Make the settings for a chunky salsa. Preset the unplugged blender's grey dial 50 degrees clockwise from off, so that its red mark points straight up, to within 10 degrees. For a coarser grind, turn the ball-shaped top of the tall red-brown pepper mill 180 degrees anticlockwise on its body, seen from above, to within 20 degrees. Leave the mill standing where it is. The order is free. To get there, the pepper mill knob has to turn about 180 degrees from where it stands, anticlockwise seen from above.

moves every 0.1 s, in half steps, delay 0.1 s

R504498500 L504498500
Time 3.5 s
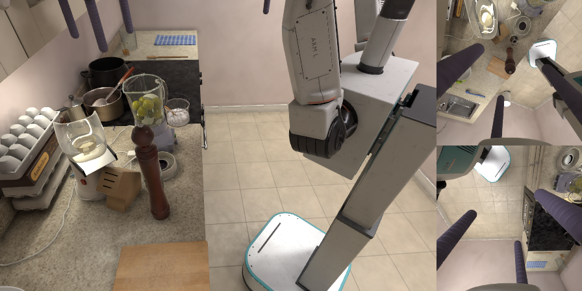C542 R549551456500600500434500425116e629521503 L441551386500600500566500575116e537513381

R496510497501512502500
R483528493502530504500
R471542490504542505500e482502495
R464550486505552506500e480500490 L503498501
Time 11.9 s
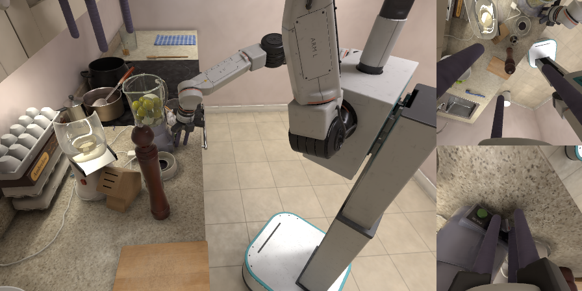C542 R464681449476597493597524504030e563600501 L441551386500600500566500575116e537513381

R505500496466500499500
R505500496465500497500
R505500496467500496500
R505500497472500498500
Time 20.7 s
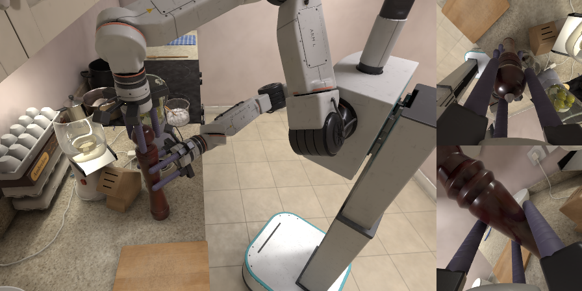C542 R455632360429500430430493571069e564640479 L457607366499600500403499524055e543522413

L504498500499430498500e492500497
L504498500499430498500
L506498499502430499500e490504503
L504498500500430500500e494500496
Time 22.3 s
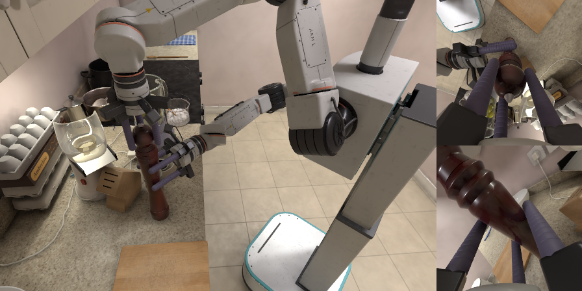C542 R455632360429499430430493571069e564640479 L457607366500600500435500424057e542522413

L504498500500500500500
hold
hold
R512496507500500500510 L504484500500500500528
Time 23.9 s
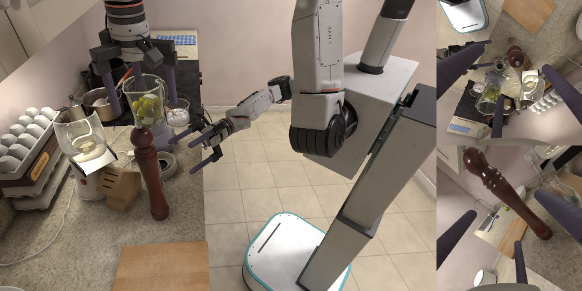C542 R477632381429500430430494571116e579644505 L462577366500600500435500424116e553516405

hold
L505496502
L505496502
L505496502
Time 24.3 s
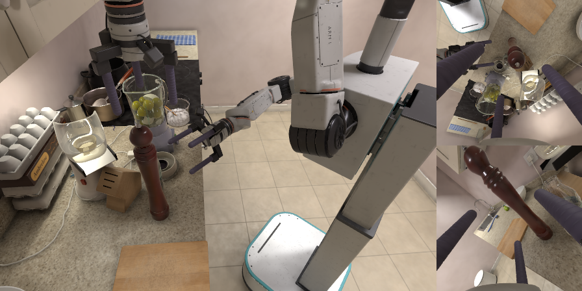C542 R477632382429500430430494571116e579644505 L463577366500600500435500424116e553516405

hold
hold
hold
hold
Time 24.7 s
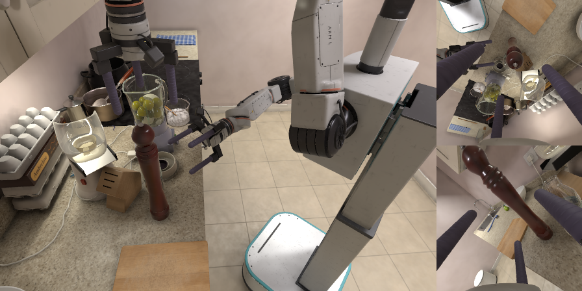C542 R477632382429500430430494571116e579644505 L463577366500600500435500424116e553516406

hold
hold
hold
hold
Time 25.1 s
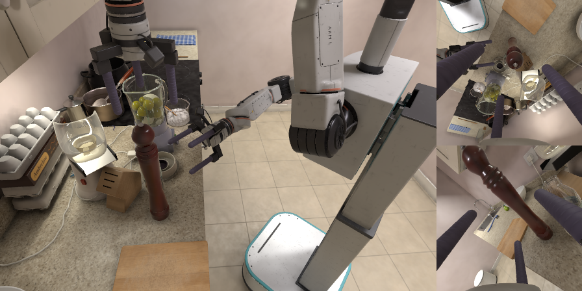C542 R477632382429500430430494571116e579644505 L463577366500600500435500424116e553516406

hold
hold
hold
hold
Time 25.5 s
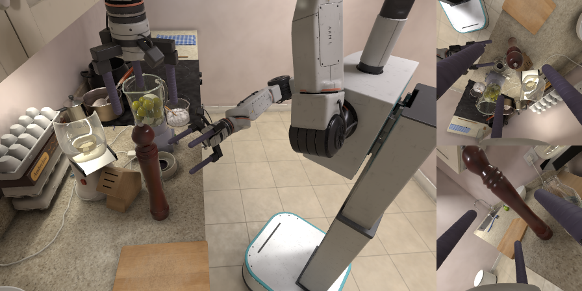C542 R477632382429500430430494571116e579644505 L463577366500600500435500424116e553516406

hold
hold
hold
hold
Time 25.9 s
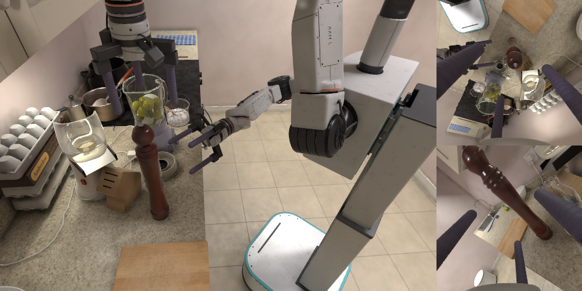C542 R477632382429500430430494571116e579644505 L463577366500600500435500424116e553516406

done
